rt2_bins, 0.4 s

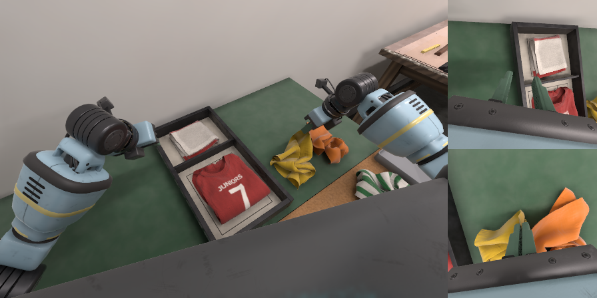R 521 -414 892, 30 15 -94, 30 -95 -5, 2. L 531 89 957, 49 -19 -85, -3 -98 20, 36. Base. Head -15 52. Camera 131 -19 1398, 59 -16 -79, -26 -97 0

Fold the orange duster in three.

0 128 128 129 128 128 128 246 128 128 128 128 128 128 171 128 128 128 128 128
